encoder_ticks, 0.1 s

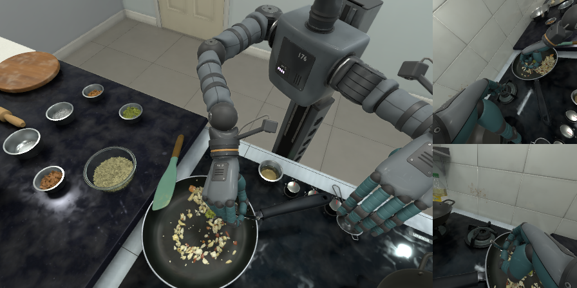R joints 91 -8 -85 57 79 -36 46, 516 269 117, -7 55 -83, 83 49 26, 0, tips 18 36 106, 19 53 108, 6 44 67, -10 42 60, -21 41 54. L joints 120 86 -68 103 93 -105 18, 350 385 245, 0 0 -100, -100 0 0, 96, tips 15 12 123, 21 -106 124, 4 -106 125, -13 -107 122, -28 -104 102. Torso joints 674. Camera 676 376 628, -36 -47 -80, -82 57 3
3087,1952,1080,2698,2942,1642,2574,0,18,36,106,19,53,108,6,44,67,-10,42,60,-21,41,54,3416,3025,1272,3224,3106,856,2250,96,15,12,123,21,-106,124,4,-106,125,-13,-107,122,-28,-104,102,674

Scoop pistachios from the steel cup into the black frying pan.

3068,1972,1092,2680,3028,1681,2557,0,18,39,104,20,49,106,6,44,67,-10,42,60,-21,40,54,3416,3025,1273,3224,3106,856,2250,96,15,12,123,21,-106,124,4,-106,125,-13,-107,122,-28,-104,102,674
